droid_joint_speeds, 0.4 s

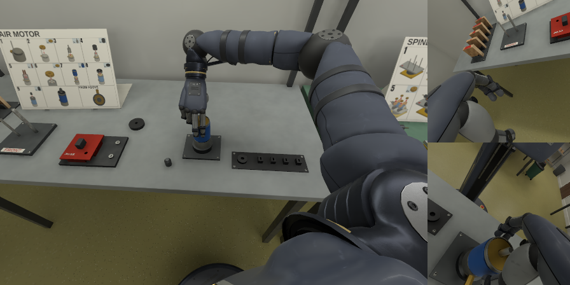R joints 97 42 -104 78 132 -96 -111, 497 -224 118, 0 1 -100, -82 57 1, 65, tips 15 6 124, 24 86 125, 6 86 125, -10 40 66, -21 39 60. L joints 76 97 -59 120 85 -70 26, 435 431 222, 0 -1 -100, -100 0 0, 56, tips 15 -11 124, 24 -82 126, 7 -82 125, -10 -41 66, -21 -39 59. Torso joints 672. Base. Head -31 50. Camera 117 -40 529, 55 -33 -76, -52 -86 0

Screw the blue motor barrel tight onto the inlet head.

[0.01, -0.13, -0.03, -0.07, -0.09, -0.22, -0.39, 0.32, 0.000, 0.000, 0.000, 0.000, 0.000, 0.000, 0.000, 0.000, 0.000, 0.000, 0.000, 0.000, 0.000, 0.000, 0.000, 0.00, 0.00, 0.00, 0.00, 0.00, 0.00, 0.00, 0.42, 0.000, 0.000, 0.000, 0.000, 0.000, 0.000, 0.000, 0.000, 0.000, 0.000, 0.000, 0.000, 0.000, 0.000, 0.000, 0.000, 0.000, 0.000, 0.000, 0.00, 0.00]
